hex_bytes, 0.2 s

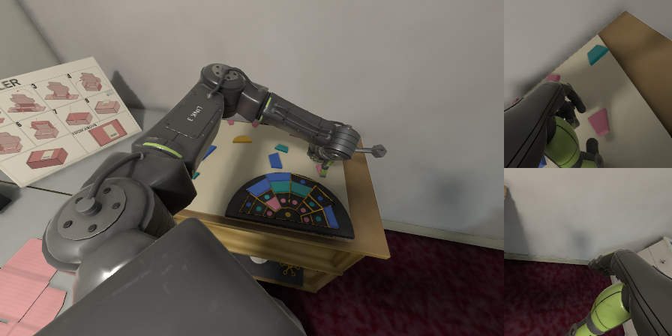R 495 278 134, 0 100 0, 70 0 72, 96, tips 15 -12 123, 21 106 124, 4 106 125, -13 107 122, -28 104 102. L 232 497 437, -2 100 -1, -15 -1 -99, 25, tips 16 -19 107, 17 -75 108, 6 -43 74, -10 -40 66, -21 -39 59. Base. Head 44 49. Camera 535, 0 75 66, 100 0 0

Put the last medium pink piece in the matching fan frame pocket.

8008008008008008000008008008008008008008008008008008008008008008008517CB86F8127F9855BD5800800800800800800800800800800800800800800800800800800800800
